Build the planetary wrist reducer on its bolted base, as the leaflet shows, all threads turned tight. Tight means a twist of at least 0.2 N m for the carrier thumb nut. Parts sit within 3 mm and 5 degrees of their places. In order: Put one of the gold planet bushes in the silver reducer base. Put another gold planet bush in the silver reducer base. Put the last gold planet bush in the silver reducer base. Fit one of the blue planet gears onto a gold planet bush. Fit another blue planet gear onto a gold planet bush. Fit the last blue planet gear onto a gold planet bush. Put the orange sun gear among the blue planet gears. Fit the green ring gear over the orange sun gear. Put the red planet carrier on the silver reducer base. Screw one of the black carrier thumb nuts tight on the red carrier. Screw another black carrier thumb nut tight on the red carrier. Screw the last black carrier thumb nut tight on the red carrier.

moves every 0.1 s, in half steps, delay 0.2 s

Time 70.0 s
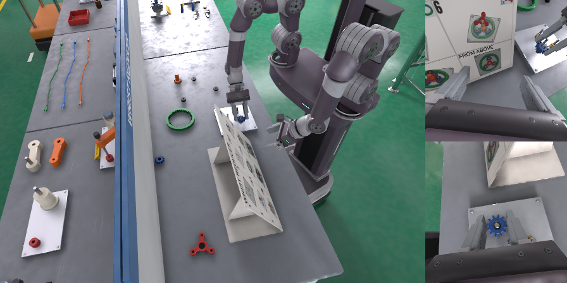C551 R519735471513576436402500479039e526623513 L537719428434570526536500593094e589612423

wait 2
R502500497
R502500494
R503502502
R503502510
R499502504
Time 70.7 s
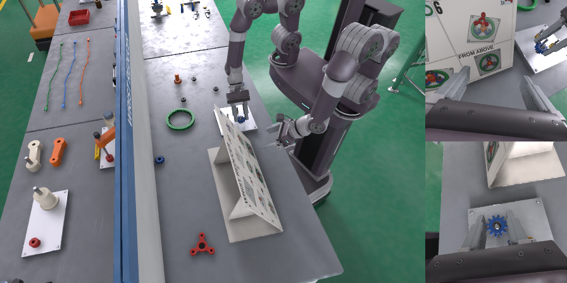C551 R519735470513576436402500479039e526623512 L537719428434570526536500593094e589612423

R497500498
R501500496
R507500501
R503500502
R498500503
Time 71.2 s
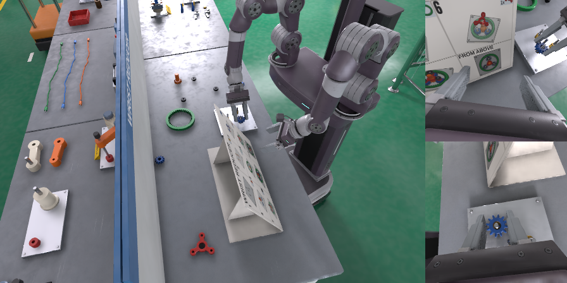C551 R518735470514576436402500479039e525623512 L537719428434571526536500593094e589612423

R497504500
R500508497
R501508498
R504508498
R503508500
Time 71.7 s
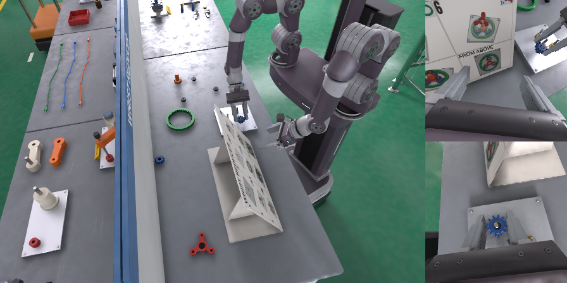C551 R518735471514575436402500479039e525624513 L537719428434570526536500593094e589612423

R502508501
R502510501
R503510500
hold
hold
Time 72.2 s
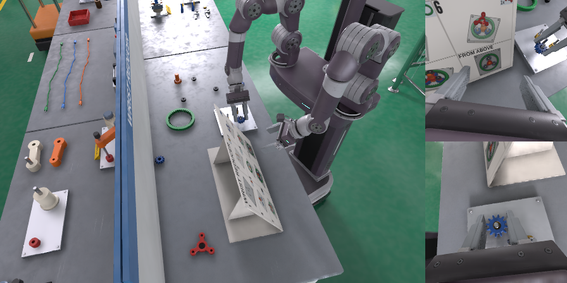C551 R518736471513575435402500479039e525624513 L537719428434570526536500593094e589612423

hold
R500500500500500500500
R503500500500500500510
R503500500500500500507
R503498500
hold
